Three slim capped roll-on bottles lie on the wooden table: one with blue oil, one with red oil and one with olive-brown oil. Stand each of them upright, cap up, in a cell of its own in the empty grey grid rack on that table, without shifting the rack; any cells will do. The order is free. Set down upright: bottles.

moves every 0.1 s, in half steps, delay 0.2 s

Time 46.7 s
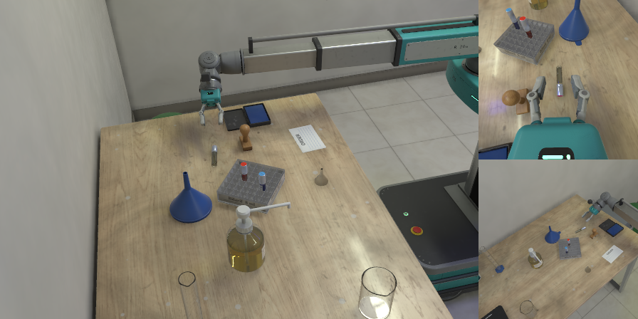C539 R469715554502548412400500498040e492690600

R500548500e500544500
R500548500e500542500
R500546500e500542500
R502538501e501542503
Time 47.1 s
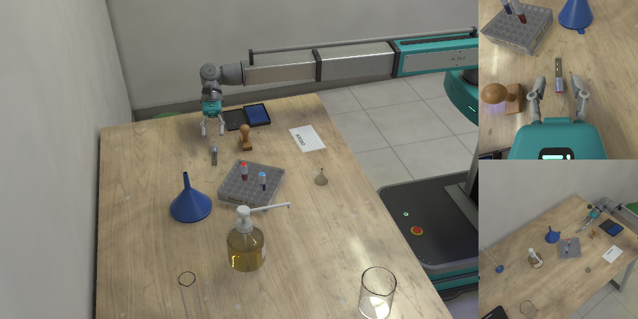C539 R469725554502549413400500498040e492700599

R502522501e501528503
R500506500
hold
hold
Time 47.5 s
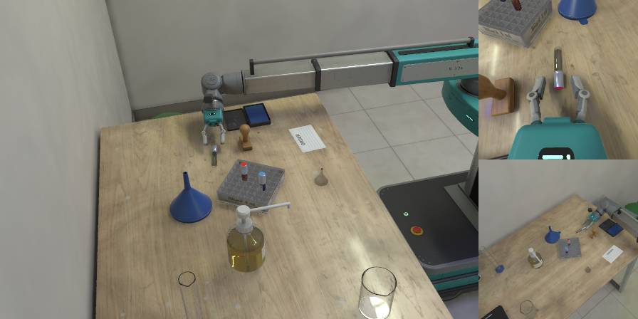C539 R469732554502547412400500498040e492709600

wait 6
R501506496503500499500
R502512489507500500500
R501516484512500501500
R501516484514500500488
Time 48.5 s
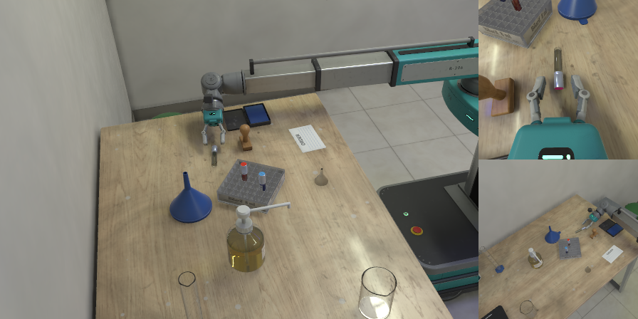C539 R469732554502548412400500498040e492709599

R502514487512500501500
R501510491507500500500
hold
hold
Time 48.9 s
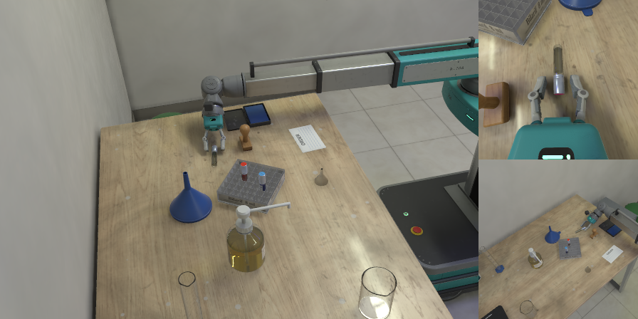C539 R469735550502556417400500498034e492708594

R500500500500500500472
hold
hold
hold
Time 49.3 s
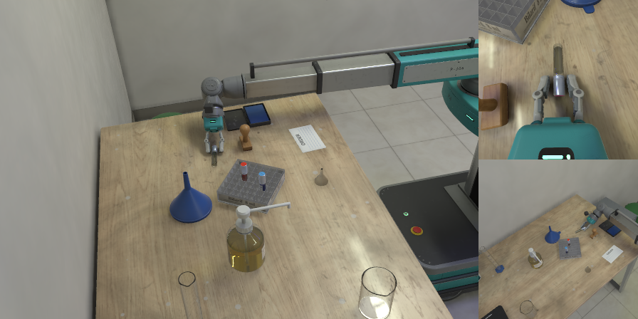C539 R469736550502557418400500498025e492708593

hold
hold
hold
hold
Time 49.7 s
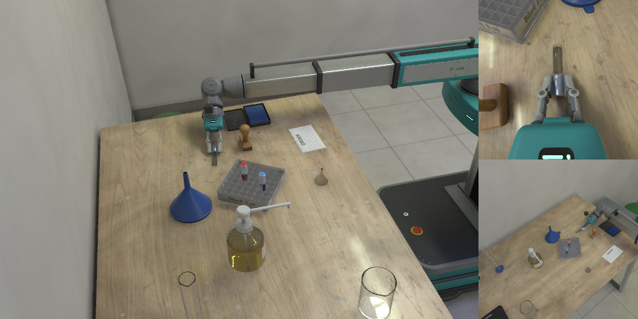C539 R469736550502557418400500498016e492708593

R500496500
R500486500e500488500
R500474500e500474500
R502462501e500464500
R502450501e501458503
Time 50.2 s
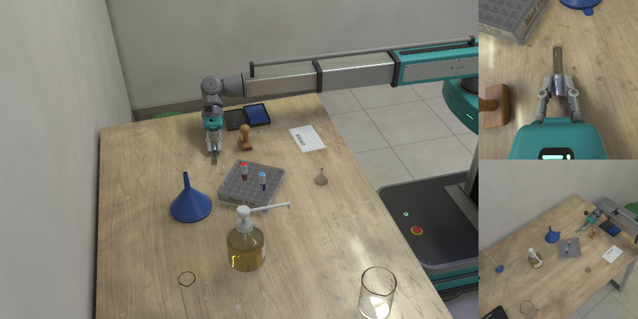C539 R469734550502557418400500498016e492707593

R500442500e499456504
R500446500e499456502
R500448500e500456500
R500448500e500456500
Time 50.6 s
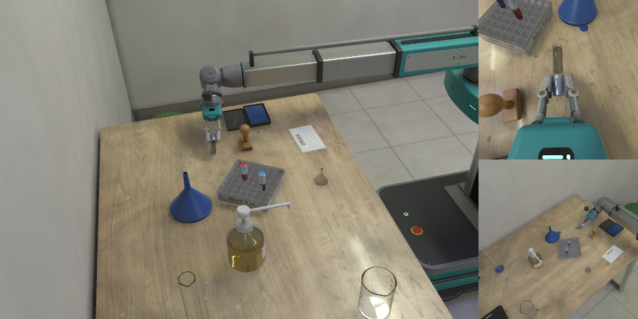C539 R469724550502555417400500498016e492698594

R500450500e500458500
R500450500e500458500
R500450500e500458500
R500448500e500456500
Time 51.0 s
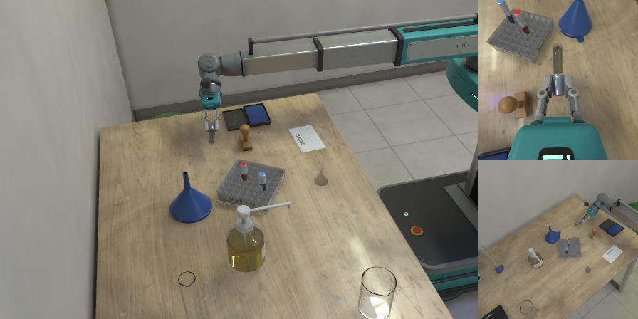C539 R469714550502555417400500498016e492688594

R500450500e500458500
R500452500e500458500
R501456498e501458498
R503468499e502464497
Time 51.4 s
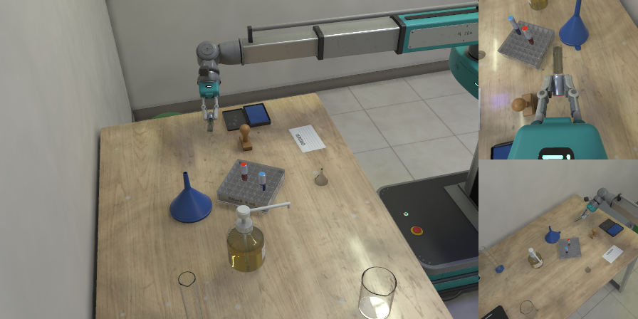C539 R469704550502555417400500498016e492678594

R502484501e501480498
hold
hold
hold
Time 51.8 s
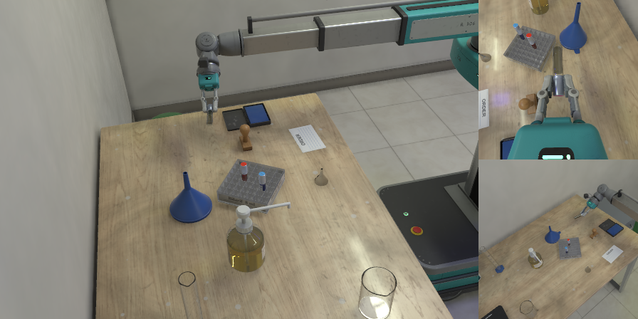C539 R469699550502557418400500498016e492671593

R500498500
hold
R506500492500498507500
R515500481501496517500
R523498472502494526500
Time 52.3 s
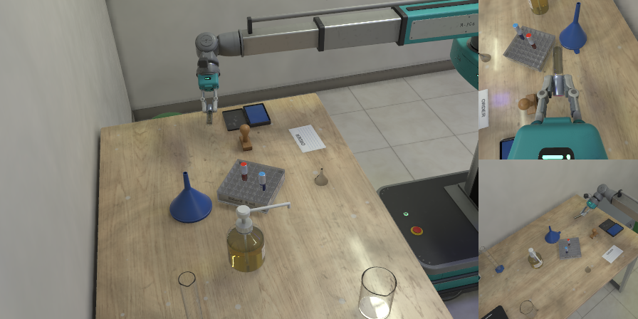C539 R469699550501557418400499498016e492671594

R527498467502490533500
R527500463503490536500
R527500463503490536500
R529500464503490536500
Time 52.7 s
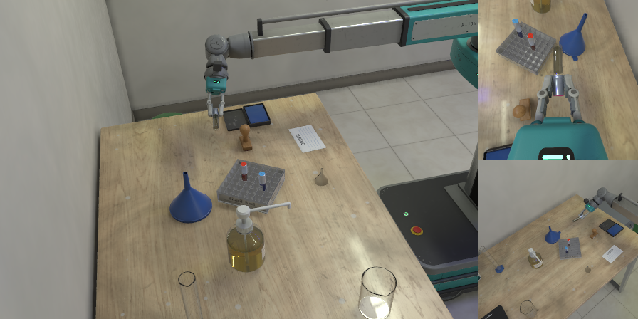C539 R474699543494557418403478492016e500671588

R528500466504490534500
R528500466507490533500
R526498465508490534500
R527498467508490534500
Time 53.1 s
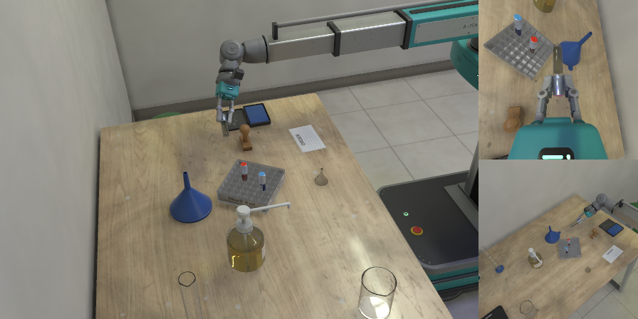C539 R480699535485557419413454484016e510671581

R527498467508490534500
R524500471509490533500
R523500472511490534500
R520500477511490534500
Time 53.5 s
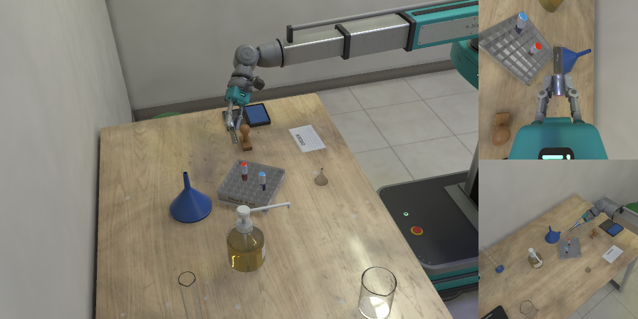C539 R485699529477557421427436475016e520671574

R519500482512490532500
R519500486515490532500
R517498490515490532500
R516498494515490532500
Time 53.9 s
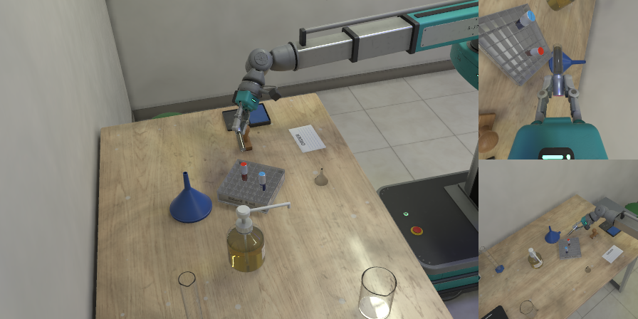C539 R491699523467557425450422463016e529671568

R514500497518490531500
R514498497519492529500
R513498499519492529500
R514500500519490529500
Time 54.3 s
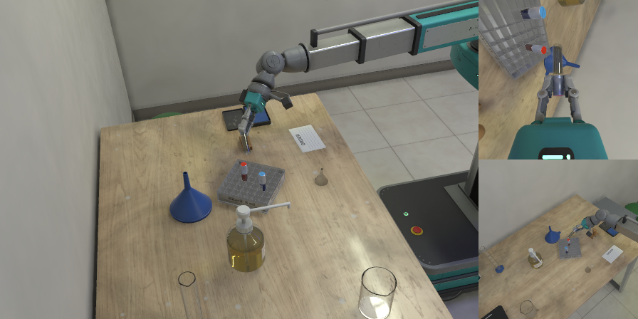C539 R494699522460557428471418451016e536671565

R514502500520490528500
R513502499521490526500
R513502499524490526500
R512504496527490525500
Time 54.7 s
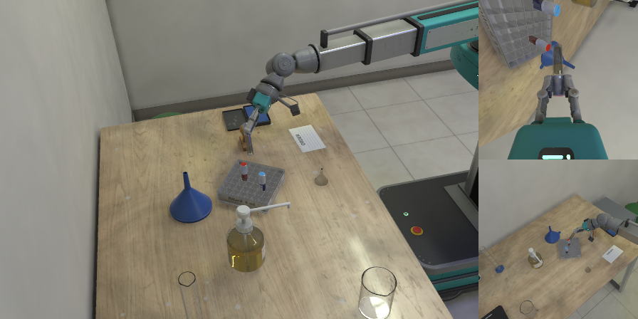C539 R496699522452557434492422438016e543671563

R512506493528490523500
R508510491528488519500
R508512488530488516500
R506514487532488514500
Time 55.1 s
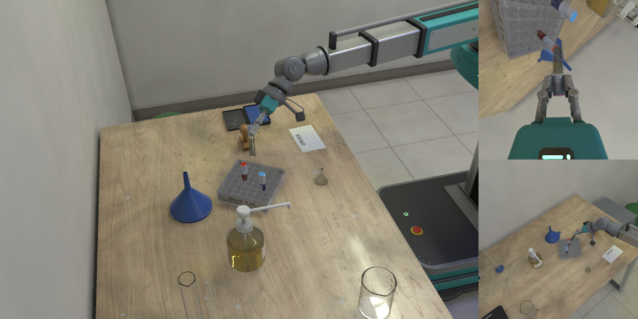C539 R499700521445560442514438423016e548671560

R504514486533488512500
R501516484532488510500
R501518484532488507500
R501518481534486503500
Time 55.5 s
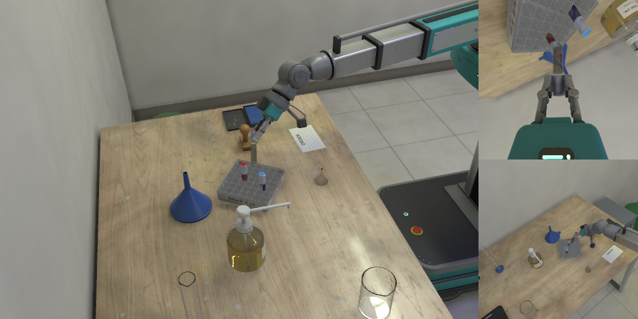C539 R501704518443566452528460413016e550671553

R501518481534484503500
R497520483533482501500
R497520483533482498500
R498516484527486496500
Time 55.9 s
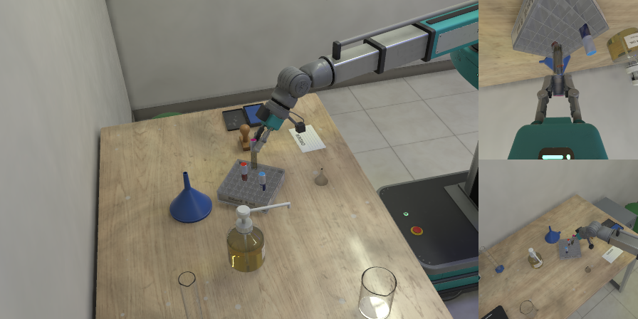C539 R501708514445575463539484409016e549671544

R499510490518490498500
R499506494511492498500
hold
hold
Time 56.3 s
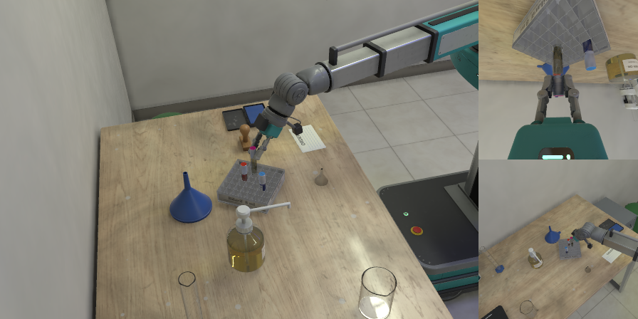C539 R500711511450582472548500412016e546671537

hold
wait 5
R499498502499500502500
R499496502499498502500
hold
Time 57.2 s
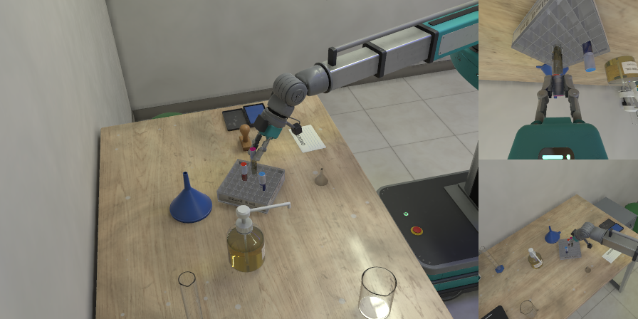C539 R500711511450582472549500413016e545671537

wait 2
R500500500
hold
R500502500
hold
R500504500
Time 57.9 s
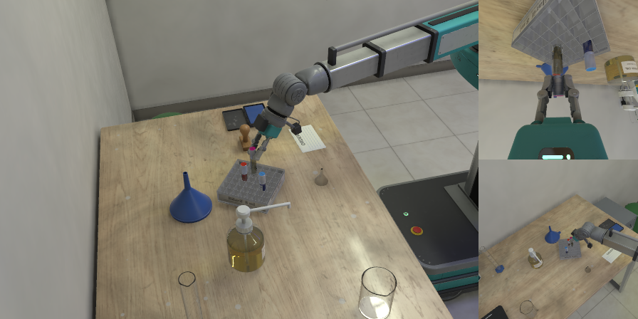C539 R500711511450582471550500413016e545671537

R500504500
R500506500
R502506501
R502508501
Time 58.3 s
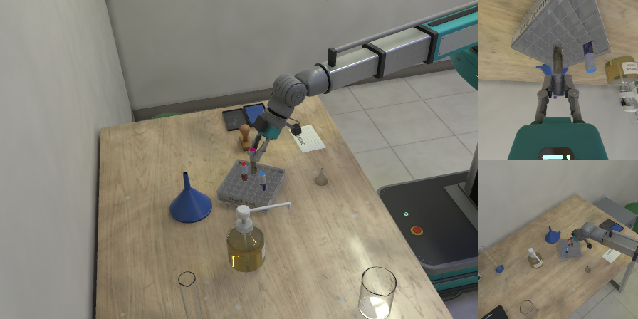C539 R500712511450582471550500413016e545672537

R500508500
R500508500
R500508500
R500508500
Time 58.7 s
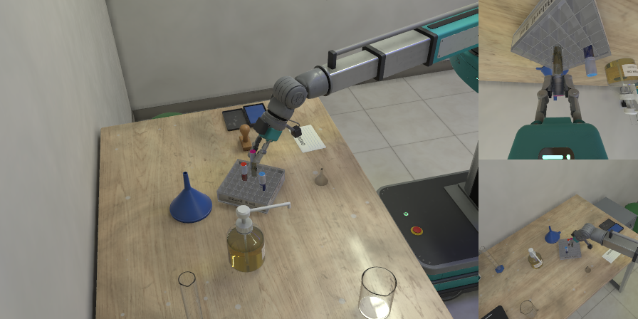C539 R500713511450582471550500413016e545674537

R500510500
R500510500
R500510500
R500510500
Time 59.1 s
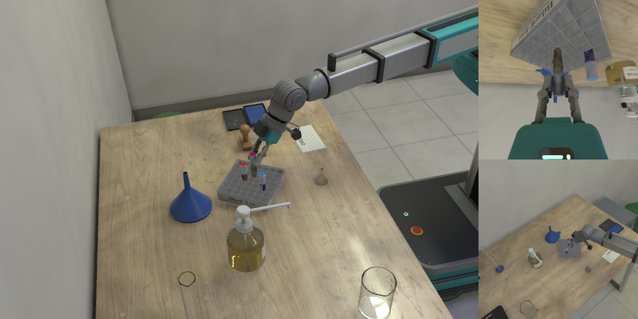C539 R500716511450582471550500413016e545676537

R500510500
R502508501
R502508501
R500510500
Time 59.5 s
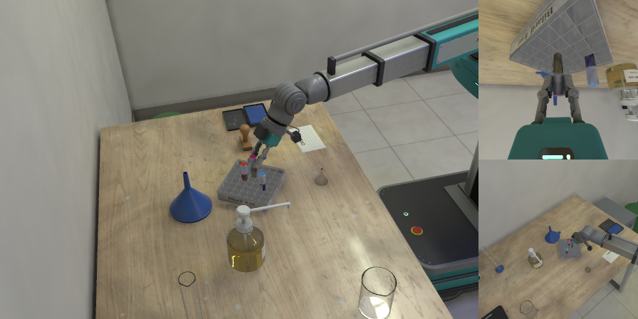C539 R500718511450582471550500413016e545678537

R500510500
R500508500
R500506500
R500506500
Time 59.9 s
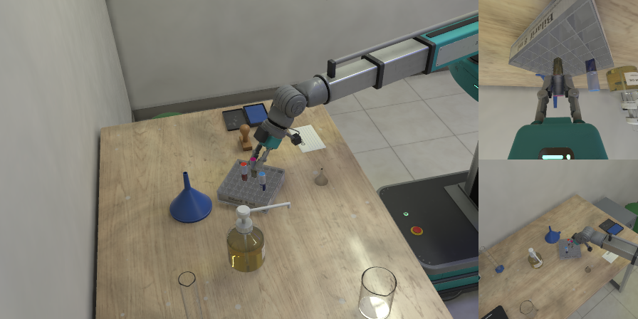C539 R500720511450582471550500413016e545680537

R500508500
R500506500
R500504500
R500500500
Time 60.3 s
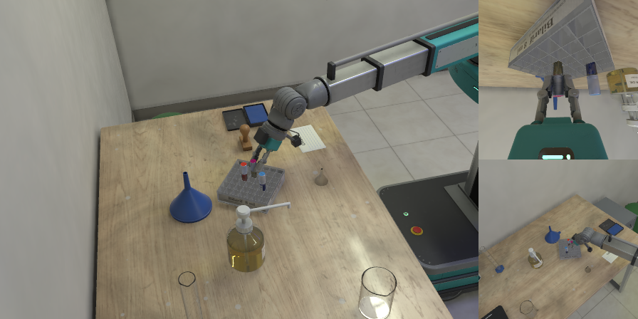C539 R500722511450582471550500413016e545682537

hold
hold
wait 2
R500500500500500500512
hold
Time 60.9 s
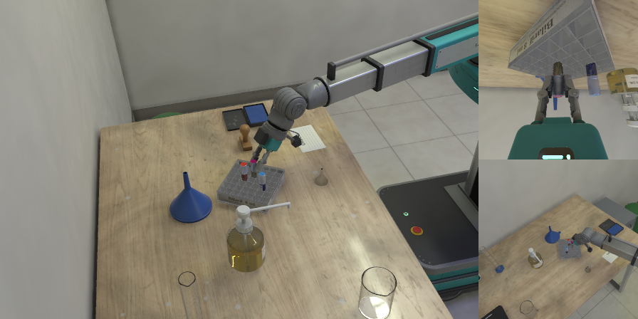C539 R500722511450582471550500413016e545682537

hold
hold
hold
hold
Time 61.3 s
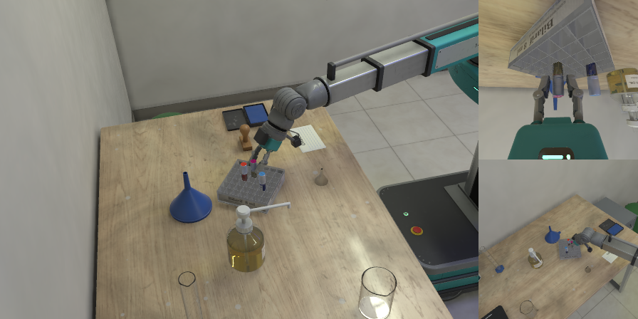C539 R500722511450582471550500413028e545682537

R500498500499500502500
R505490503494500508500
R511480505491500518500
R519470511487500523500
R524464514485500526506
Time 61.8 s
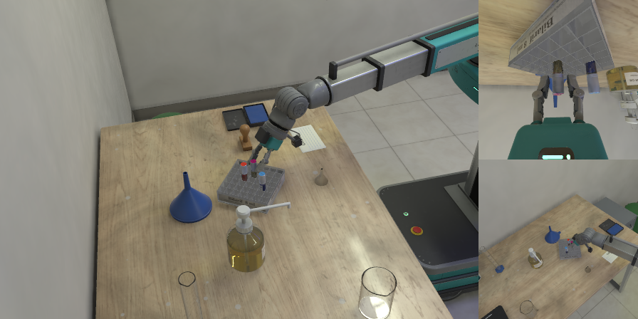C539 R500721512447579469550500413028e547682538

R533458520484500530500
R540456522484500530512
R555458530485500526500
R565466536488500521500
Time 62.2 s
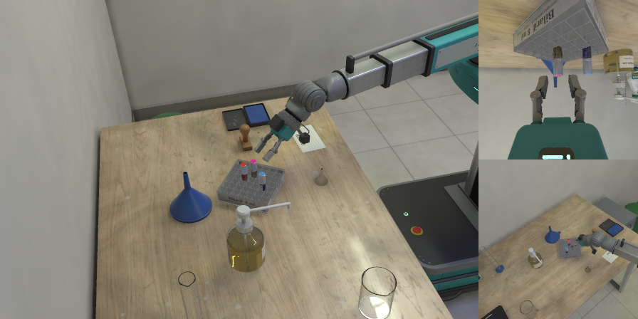C539 R506712515432562461549500413035e559682545

R560478533494500513500
R544492525
R521498512
hold
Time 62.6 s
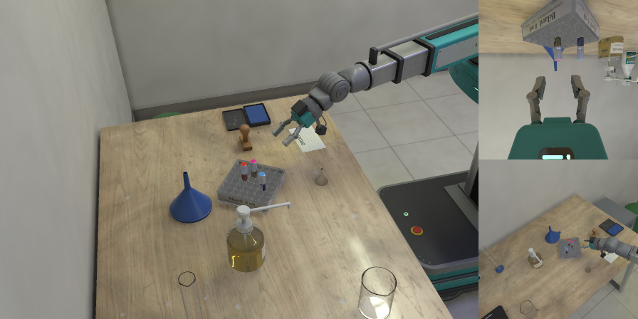C539 R519706522425550457549500413040e576682554

hold
R500500500
hold
hold
